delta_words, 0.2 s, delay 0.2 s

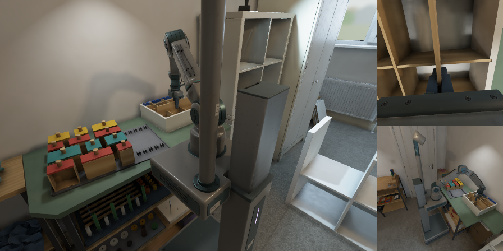R -96 506 1221, -2 100 1, 65 2 -76, 5. Base. Camera 617, -1 48 88, 100 2 0

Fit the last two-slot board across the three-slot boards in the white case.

R down 10 tipright 1 close 5
